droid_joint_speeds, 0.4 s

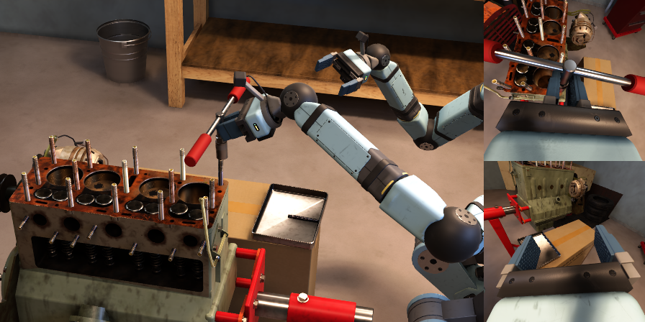R joints 31 24 -10 126 -121 60 -25, 571 -179 987, 66 75 -7, 72 -61 33, 94. L joints 117 56 -95 90 -110 58 40, 744 406 1145, 86 -3 -50, -4 -100 0, 17. Torso joints 82. Camera 440 1823 2032, 16 -82 -56, -98 -20 2

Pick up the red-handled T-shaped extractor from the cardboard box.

[0.00, 0.00, 0.00, 0.00, 0.00, 0.00, 0.00, 0.00, -0.02, 0.01, 0.00, 0.02, -0.02, -0.01, 0.02, 1.00, 0.000]
